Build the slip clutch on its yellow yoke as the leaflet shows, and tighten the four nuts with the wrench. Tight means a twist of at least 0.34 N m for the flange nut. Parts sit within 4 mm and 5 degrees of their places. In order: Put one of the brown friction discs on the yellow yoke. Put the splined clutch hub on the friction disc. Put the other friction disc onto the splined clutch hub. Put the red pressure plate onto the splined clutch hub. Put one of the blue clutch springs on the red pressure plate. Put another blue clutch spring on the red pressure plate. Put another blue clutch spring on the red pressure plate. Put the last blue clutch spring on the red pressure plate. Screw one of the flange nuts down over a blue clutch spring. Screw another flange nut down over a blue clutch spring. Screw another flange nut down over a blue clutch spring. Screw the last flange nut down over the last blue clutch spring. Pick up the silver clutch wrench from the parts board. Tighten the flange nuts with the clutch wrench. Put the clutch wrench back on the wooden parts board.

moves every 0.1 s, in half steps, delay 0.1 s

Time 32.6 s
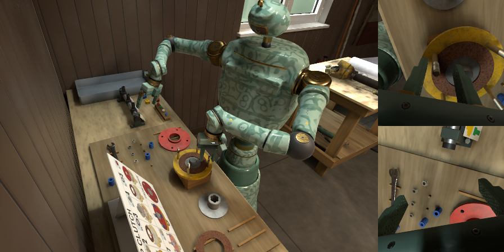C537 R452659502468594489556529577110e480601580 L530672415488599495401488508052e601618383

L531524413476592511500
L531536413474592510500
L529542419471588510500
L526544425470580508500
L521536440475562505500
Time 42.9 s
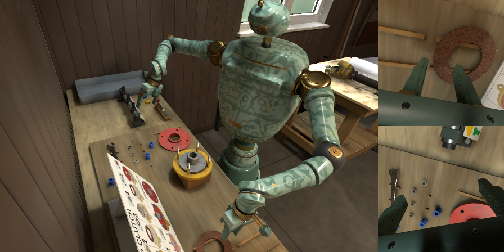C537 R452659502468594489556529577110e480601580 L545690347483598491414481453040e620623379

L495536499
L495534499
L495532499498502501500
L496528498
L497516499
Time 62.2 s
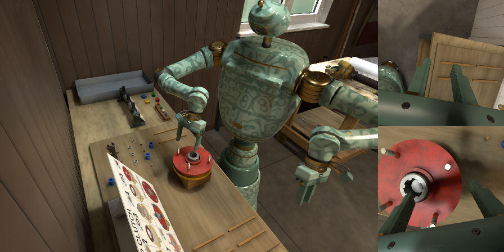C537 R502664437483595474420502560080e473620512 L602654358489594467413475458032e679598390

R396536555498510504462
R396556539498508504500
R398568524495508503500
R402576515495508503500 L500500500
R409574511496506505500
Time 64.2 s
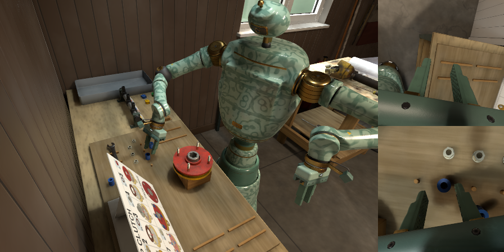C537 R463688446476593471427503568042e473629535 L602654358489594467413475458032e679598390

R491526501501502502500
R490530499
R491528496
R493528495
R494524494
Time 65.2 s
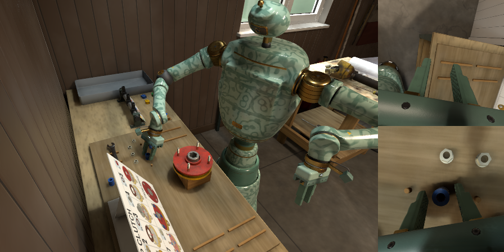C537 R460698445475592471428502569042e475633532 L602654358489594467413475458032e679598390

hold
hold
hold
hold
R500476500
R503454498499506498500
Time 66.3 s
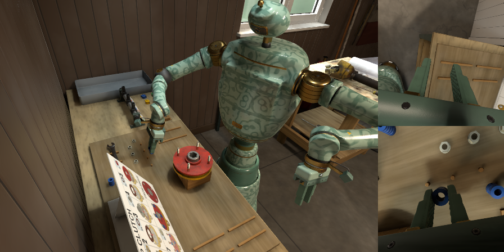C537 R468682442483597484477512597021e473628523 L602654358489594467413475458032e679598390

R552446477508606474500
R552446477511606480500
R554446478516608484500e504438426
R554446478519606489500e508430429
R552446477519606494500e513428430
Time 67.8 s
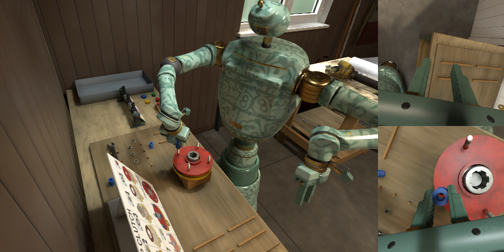C537 R500659429517593533592497460021e486596482 L602654358489594467413475458032e679598390

R500498500500500500500
hold
R501504502
R501512502
R501518502
R501520502
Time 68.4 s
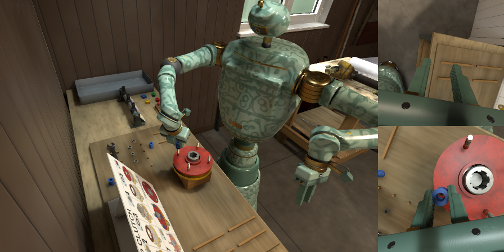C537 R500661429517593533592497460021e487598482 L602654358489594467413475458032e679598390

R501522502
R500526500
R500528500
R500526500
R501524502
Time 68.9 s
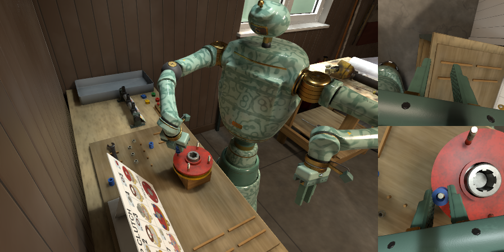C537 R500668428517593533592497460021e487603482 L602654358489594467413475458032e679598390

R501524502
R501518502
hold
hold
hold
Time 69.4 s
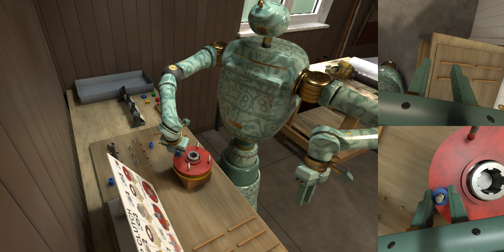C537 R500672429517593532592497460021e488605482 L602654358489594467413475458032e679598390

hold
R500500500500502500517
hold
hold
hold
R498488497
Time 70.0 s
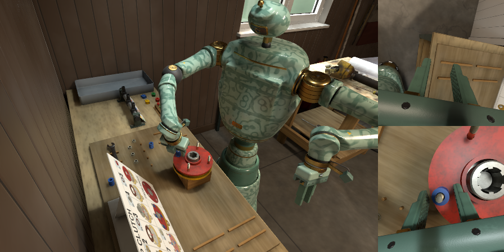C537 R500672429517593532591497459038e488605481 L602654358489594467413475458032e679598390

R494466490
R486450492495486499500
R477444504487462494500
R466454524479436491500
R459476544473416490500
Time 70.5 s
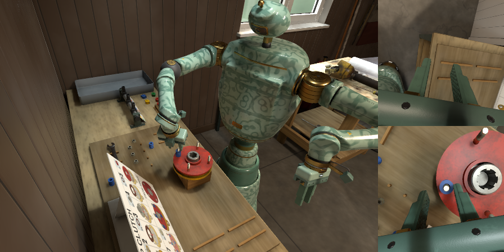C537 R495661429512595527599492485038e483600486 L602654358489594467413475458032e679598390

R457498557472404491504
R456514560474398494500
R456528560478396499500
R458542559481396504500
R458552559484396509500e485572599
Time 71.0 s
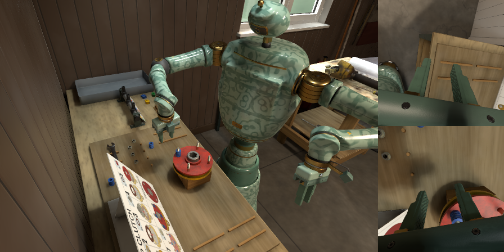C537 R483666444497600507569497572042e471611512 L602654358489594467413475458032e679598390

R456556560486396512500e496570601
R456558560491394517500
R458556559493396520500
R458556559496398525500
R457552554500404528500
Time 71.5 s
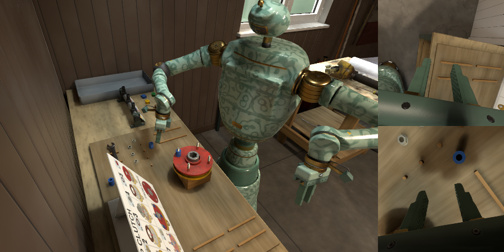C537 R471681460482597487481510598042e471625540 L602654358489594467413475458032e679598390

R464544546502418527500
R476532535500440521500
R487518521501464513500
R493508508
R498500501501496502500
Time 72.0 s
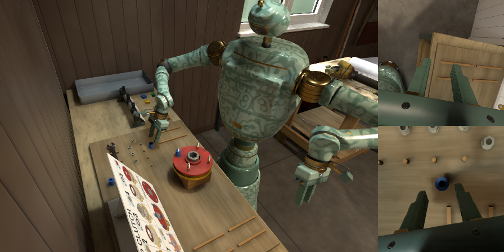C537 R464689468474594476437502578042e474626552 L602654358489594467413475458032e679598390

hold
hold
R495512499
R491526496500502500500
R490532494
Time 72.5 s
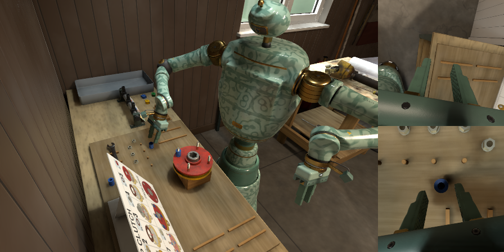C537 R463691467474594477437502578042e474627552 L602654358489594467413475458032e679598390

R492528493
R493526495
R494524494
hold
R500504500
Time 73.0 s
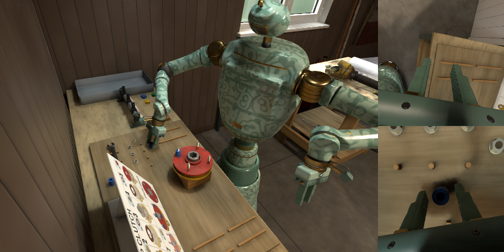C537 R461698465474594477437502578042e475630549 L602654358489594467413475458032e679598390

hold
R501500502500500500468
hold
hold
hold
hold
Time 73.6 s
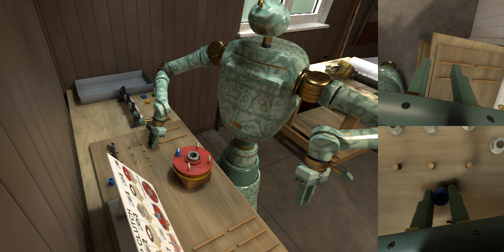C537 R461698465474594477437502578023e475630549 L602654358489594467413475458032e679598390

hold
R500478500
R502458499499504498500
R517450493498524492500
R535450485498546485500
R555452475500570477500
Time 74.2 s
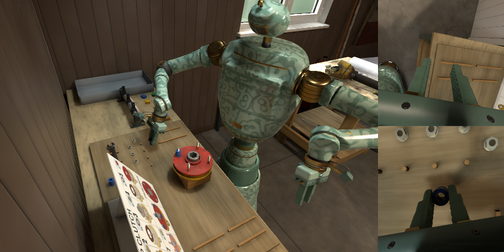C537 R465689464476595480452507587023e473627547 L602654358489594467413475458032e679598390

R566456471501588474500
R572458468503596477500
R572460468505598481500
R573458470509600483500
R574456469511600487500
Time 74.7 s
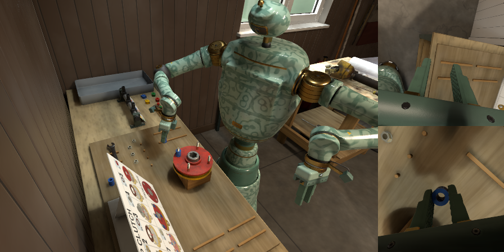C537 R484678457489599500536505593023e471624527 L602654358489594467413476458032e679598390

R574456469514600492500
R573456470516600495500
R572456468518600499500
R572456468520598502500
R571456471522594506500
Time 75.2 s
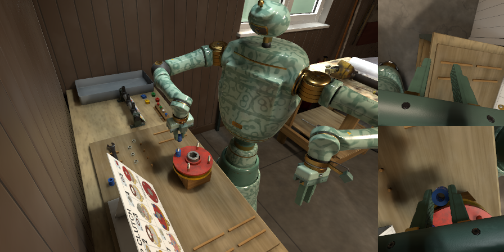C537 R503666449502598521596492528023e473608504 L602654358490594467413476458032e679598390

R564458475522586510500
R548468479518564511500
R533478486511544507500
R518490495506522503500
hold
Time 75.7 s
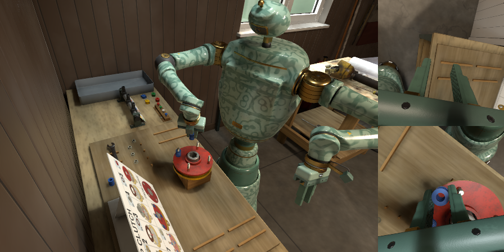C537 R515659444510594532597499475023e479596491 L602654358489594467413475458032e679598390

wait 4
R498500501
hold
hold
hold
R515500494499502498500
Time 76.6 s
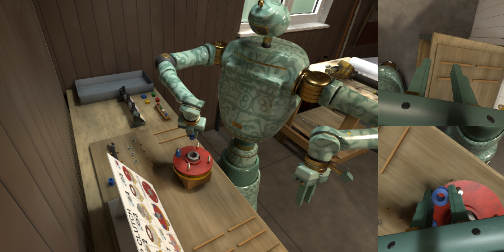C537 R515659444510594533597499475023e479596491 L602654358489594467413475458032e679598390

R531500487
R535504485
R529508486
R515514494
R504518500
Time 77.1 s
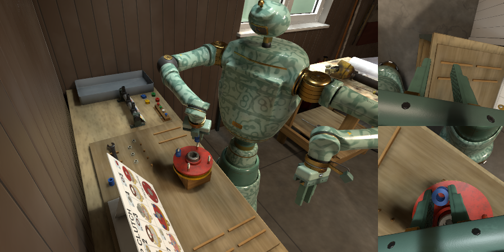C537 R522661441511594532597498474023e483597487 L602654358489594467413475458032e679598390

R501526502
R500530500
R500530500
R501528502
R501526502
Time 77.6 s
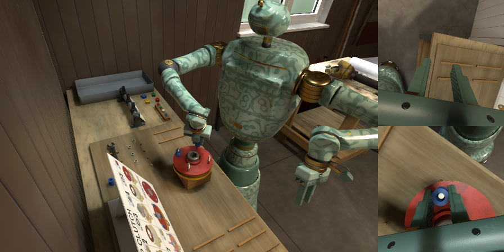C537 R522668441511594532597498474023e483603486 L602654358489594467413475458032e679598390

R500524500
R501514502
R501504502
hold
hold
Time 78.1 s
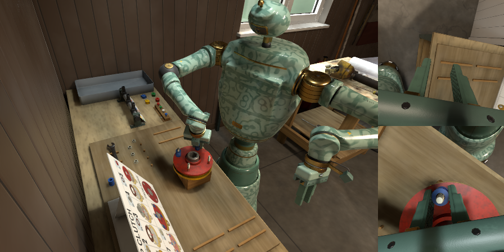C537 R522672441511594532597498474023e484605486 L602654358489594467413475458032e679598390

R500500500500500500515
hold
hold
hold
R499488498
R498470492
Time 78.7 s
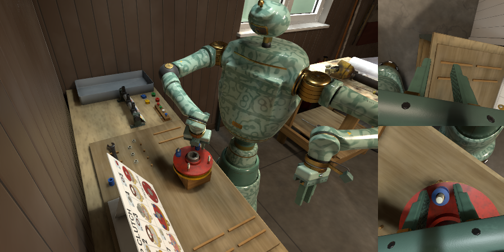C537 R522672441511594532597498474038e484605486 L602654358489594467413475458032e679598390

R487454485497492499500
R469446483493476495500e490480510
R444458491486452492500
R419482503478428490500
R407504503475412489504
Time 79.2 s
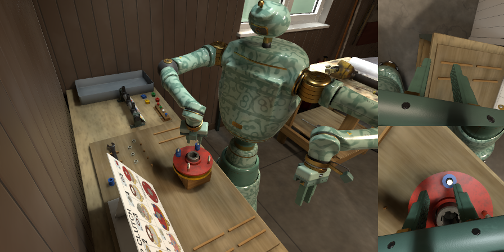C537 R513661437507596526600493500038e479602492 L602654358489594467413475458032e679598390

R404518493475406493500
R406528480477404497500
R410536471480404502500e502574531
R410542464481402506500
R413546460483402510500
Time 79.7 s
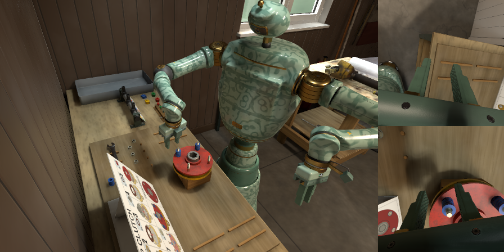C537 R487668433497600505563498577042e477619502 L602654358489594467413475458032e679598390

R413548458486402515500
R415546457486404520500
R414546455488404523500
R413544458491406528500
R416542458493408532500
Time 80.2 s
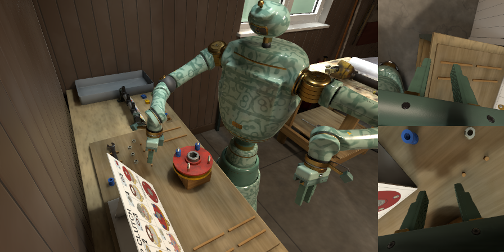C537 R464680421485598484479513597042e481629502 L602654358489594467413475458032e679598390

R423540459496416533500
R438532464495432528500
R456520475497452523500
R473510485497472515500
R489504493498488508500
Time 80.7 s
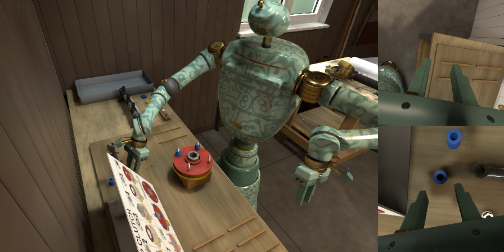C537 R447688413476592468425503566042e484629498 L602654358489594467413475458032e679598390

R501500497498496501500
hold
hold
hold
R500498500 L501498502
Re490508503 Le500510500
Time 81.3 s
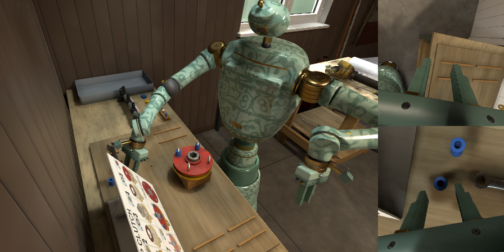C537 R446689412475591467423502564042e484630498 L602654358489594467413476458032e679598390

Re485514506 L500496500e502518499
Re484520509 Le502522499
R499494498e483520507 Le502524499
Re482526505 Le499528498
Re481528506 Le499532498
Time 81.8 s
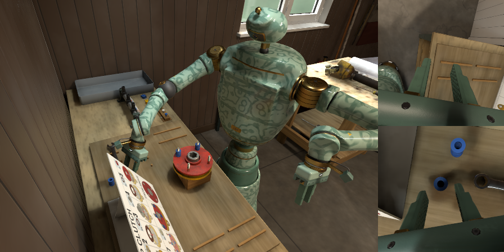C537 R446688412475591467423502564042e479635500 L602654358489594467413475458032e679604389

Re480528505 Le499534498
Re480528505 Le498536497
R500498500e481528504 Le497536495
Re480528502 Le495536496
Re480528502 Le494536494
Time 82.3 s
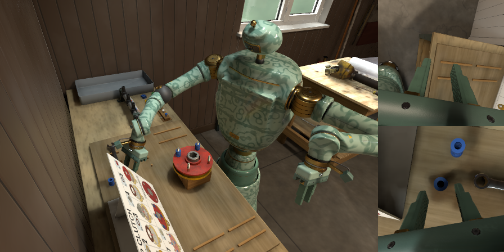C537 R446688412476591467423502563042e474643502 L602654358489594467413475458032e678614388

Re481528499 Le493536492
R500500500500502500500e483526498 L500500500e493534492
Re486522499 Le493530492
R502500499500500500500e487518498 L500500500e494524494
R500500500e490512499 Le495518496
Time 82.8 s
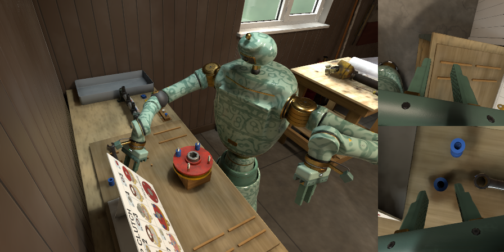C537 R446689412475591467423502564042e470649502 L602654358489594467413475458032e677622387

Re495508499
hold
hold
hold
hold
R495514496 L500502500
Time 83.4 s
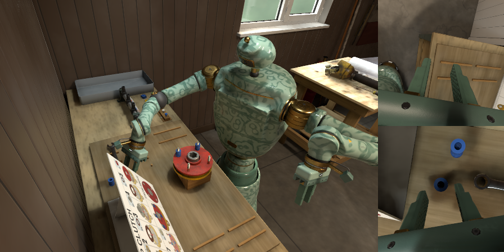C537 R446688412475591467423502564042e469650502 L602654358489594467413475458032e676623386

R493528492500498500500
R492532491
R492530491498498501500
R492526491
R494522494
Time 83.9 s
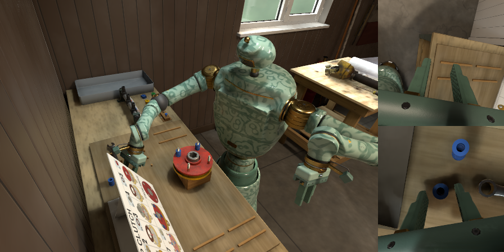C537 R444696410476591466422503563042e471653499 L602654358489594467413475458032e676623386

R498514497500500500500
hold
R500500500
R500498500500500500468
hold
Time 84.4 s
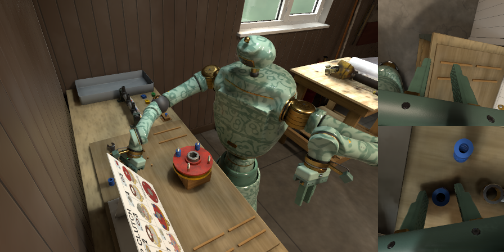C537 R443698409476591466422502563041e472654498 L602654358489594467413475458032e676623386

hold
hold
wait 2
R501476502
R505454501
R532442503500494500500
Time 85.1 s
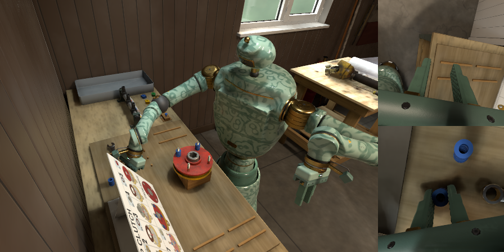C537 R443695409476591466422502563021e471652499 L602654358489594467413476458032e676623386

R563442505502486499500
R590442508502482499500
R607444510503478498500
R614444510503476498500
R619444510503476498500
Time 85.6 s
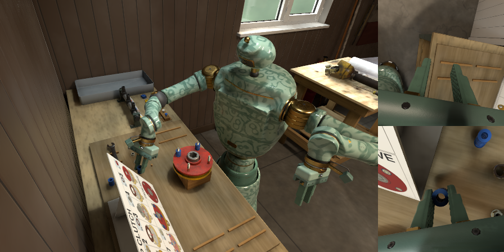C537 R464680411481591464414502550021e468647501 L602654358489594467413476458032e676623386

R619442510502476499500
R619442510501476497500
R619444510501476497500
R619444510502476499500
R619444510500476500500
